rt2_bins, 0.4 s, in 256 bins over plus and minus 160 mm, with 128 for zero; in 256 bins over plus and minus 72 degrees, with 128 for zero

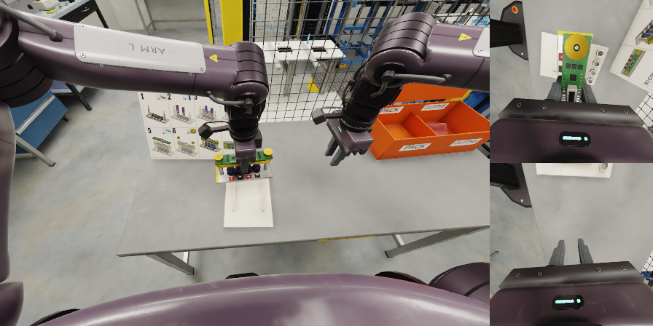R 425 -283 232, 0 0 -100, 100 3 0, 25. L 448 -36 203, 0 0 -100, 100 3 0, 31. Base. Head -6 53. Camera 131 -10 627, 60 -6 -80, -10 -100 0

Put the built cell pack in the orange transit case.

0 128 128 128 128 128 128 197 130 105 130 128 128 128 255 128 128 128 128 128
